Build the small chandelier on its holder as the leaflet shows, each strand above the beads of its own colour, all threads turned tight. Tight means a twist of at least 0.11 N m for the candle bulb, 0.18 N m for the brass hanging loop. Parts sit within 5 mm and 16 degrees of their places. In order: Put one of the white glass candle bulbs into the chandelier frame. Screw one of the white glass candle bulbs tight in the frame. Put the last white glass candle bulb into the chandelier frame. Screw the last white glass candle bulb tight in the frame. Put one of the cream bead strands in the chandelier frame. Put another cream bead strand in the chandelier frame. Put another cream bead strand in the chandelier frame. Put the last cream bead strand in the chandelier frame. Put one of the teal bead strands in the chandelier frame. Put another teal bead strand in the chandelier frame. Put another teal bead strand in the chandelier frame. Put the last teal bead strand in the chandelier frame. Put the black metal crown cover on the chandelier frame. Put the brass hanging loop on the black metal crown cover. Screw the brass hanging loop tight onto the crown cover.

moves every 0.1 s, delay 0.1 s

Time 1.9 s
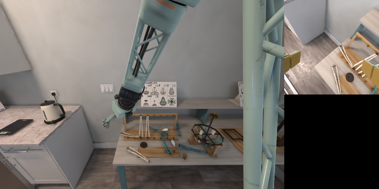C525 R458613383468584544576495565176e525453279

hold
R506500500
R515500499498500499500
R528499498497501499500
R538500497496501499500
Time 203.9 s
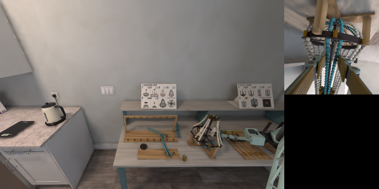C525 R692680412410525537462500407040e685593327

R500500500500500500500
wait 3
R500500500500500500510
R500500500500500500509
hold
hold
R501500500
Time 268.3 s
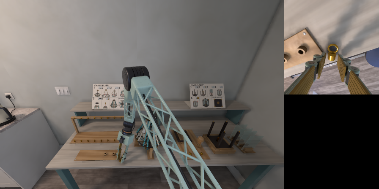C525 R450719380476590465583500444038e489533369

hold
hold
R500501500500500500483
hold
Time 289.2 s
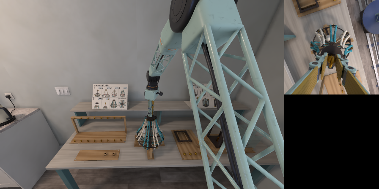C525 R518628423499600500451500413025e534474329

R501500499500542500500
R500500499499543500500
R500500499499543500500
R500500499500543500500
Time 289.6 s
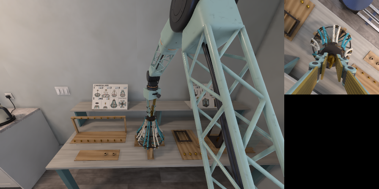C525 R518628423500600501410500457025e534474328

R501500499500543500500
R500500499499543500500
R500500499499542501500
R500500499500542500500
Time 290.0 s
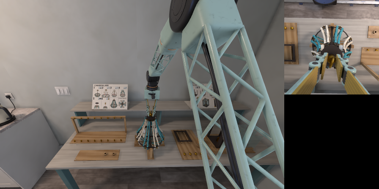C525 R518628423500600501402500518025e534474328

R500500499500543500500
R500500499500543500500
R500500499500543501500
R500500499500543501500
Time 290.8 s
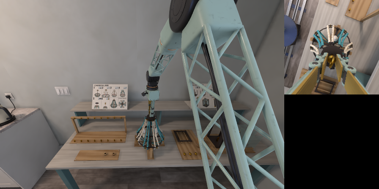C525 R518628423500600501485500599025e534474328

R500500499500542501500
R500500499500543501500
R500500499500543500500
R500500499500543500500
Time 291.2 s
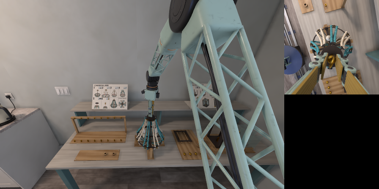C525 R518628423500600500545499589025e534474328

R500500499499543500500
R500500499500542500521
R500500499500529500500
hold
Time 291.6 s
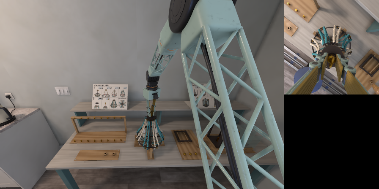C525 R518628423501600500588499547025e534474329

hold
hold
hold
R500500501500499500500
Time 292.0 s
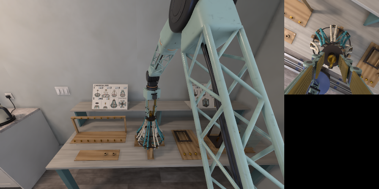C525 R518628423501600500593499537046e534474329

R500500500500486500500
R500500500500470500500
R500500500500459500500
R500500500500457500500
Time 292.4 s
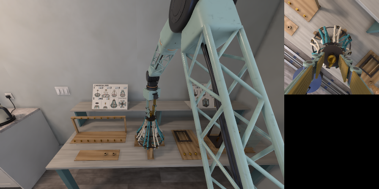C525 R518628423501600500579500561046e534474329

R500500500500457500500
R500500500500457500500
R500500500500457500500
R500500500500457500500
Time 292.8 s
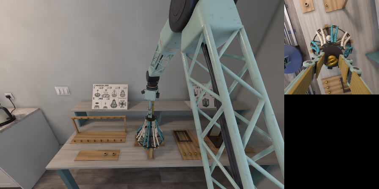C525 R518628423500600500528500596046e534474328

R500500500500457500500
R500500500500458500500
R500501500500458500500
R500500500500457500500
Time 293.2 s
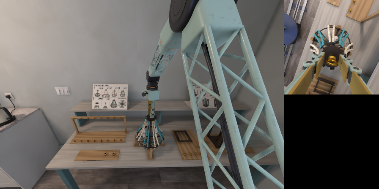C525 R518628423500600501467500595046e534474328

R500500500500457500500
R500500500500457500500
R500500500500457499500
R500500500500458499500
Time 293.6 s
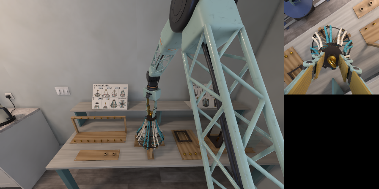C525 R518628423500600500418499558046e534474328

R500500500500458500500
R500500500500457500500
R500500500500457500500
R500500500500457500500
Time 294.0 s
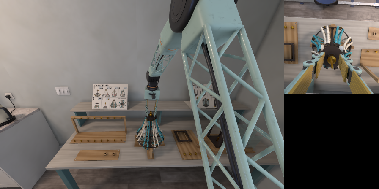C525 R518628423500600500400500499046e534474328

R501500500500458500500
R500500500500458500500
R499500500500457500500
R500500500500457500500
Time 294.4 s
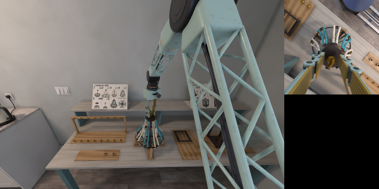C525 R518628423499600500419500442046e534474329

R500500500500457500500
R500500500500458500500
R500500500500457500500
R500500500500457500500
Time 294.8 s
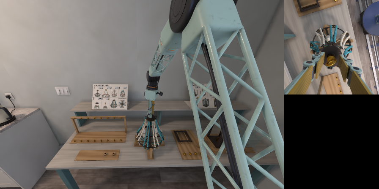C525 R518628423499600500468500405046e534474329

R500500500500457500500
R500500500500458500500
R500500500500458500500
R500500500500457500500
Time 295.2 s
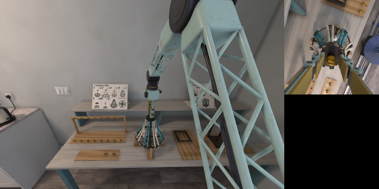C525 R518628423500600499529499404046e534474329

R500500500501457500500
R500500500501457500500
R500499500500457500500
R500500500500457500500
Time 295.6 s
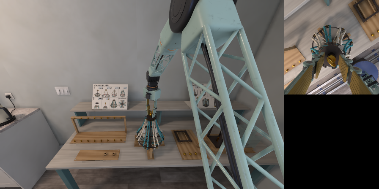C525 R518628423500600500580500439046e534474329

R500501500500458500500
R500500500500461500500
R500500500500475500500
R500500500500490500500
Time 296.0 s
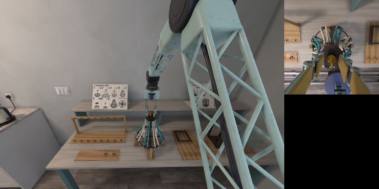C525 R518628423500600500600500493046e534474329

hold
hold
R500500500500501500476
hold
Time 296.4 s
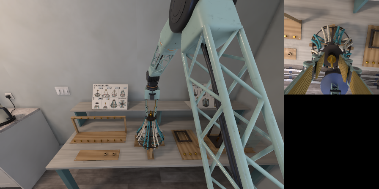C525 R518628423500600500600500496046e534474329

R500500500500500500500
hold
hold
hold
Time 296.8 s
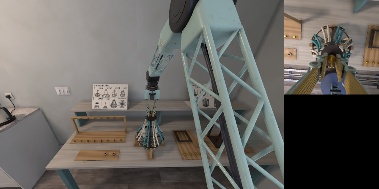C525 R518628423500600500600500496025e534474329

R500500500500503500495
R500500500500517500500
R500500500500533500500
R500500500500542500500
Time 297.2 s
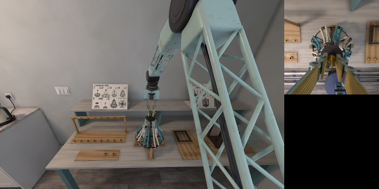C525 R518628423500600500598500480025e534474329

R501500500500543500500
R501500500500543500500
R501500500500543500500
R501500500500543500500
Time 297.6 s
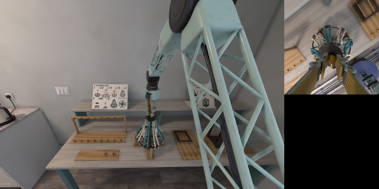C525 R518628423500600500568500427025e534474329

R501500500500542500500
R501500500500542500500
R501500499500543500500
R501500499500543500500
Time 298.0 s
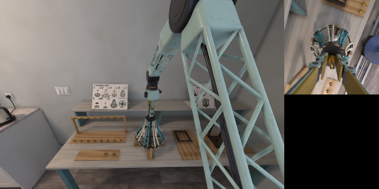C525 R518628423500600500513500401025e534474329

R501500499500543500500
R502500499500543500500
R502500499500543500500
R501500498500543500500
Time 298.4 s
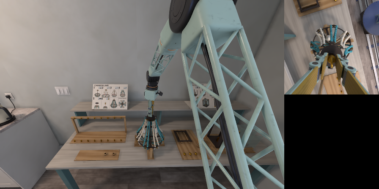C525 R518628423500600500453500412025e534474329

R501500498499542500500
R501500498499542500500
R501500498499543500500
R501500498499543500500
